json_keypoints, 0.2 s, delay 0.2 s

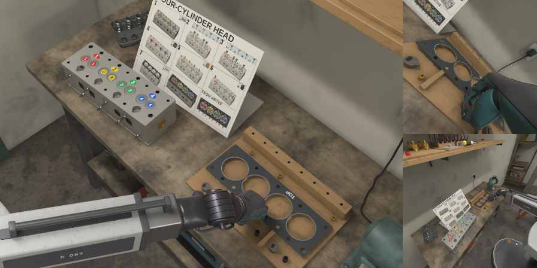R 670 -94 49, 3 -10 -99, 96 27 1, 17, tips 15 31 122, 23 63 123, 6 64 123, -8 28 67, -17 30 58. Base. Camera 266 -555 1274, 29 51 -81, 87 -50 0
{"arm": {"points": [665.7, -81.0, 168.0, 651.9, -98.6, 48.6, 687.8, -88.5, 48.8], "thumb": [14.7, 30.9, 121.9], "index": [23.5, 62.9, 122.9], "middle": [6.2, 63.5, 122.6], "ring": [-8.0, 28.3, 67.4], "little": [-16.8, 30.4, 58.3]}, "base": [0.0, 0.0, 0.000]}

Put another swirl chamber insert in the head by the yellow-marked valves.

{"arm": {"points": [670.6, -0.1, 213.2, 665.6, -15.6, 93.8, 686.9, -7.5, 94.0], "thumb": [16.1, 46.9, 116.0], "index": [22.0, 54.2, 121.0], "middle": [5.7, 55.8, 119.9], "ring": [-8.0, 28.3, 63.4], "little": [-16.5, 30.6, 58.1]}}
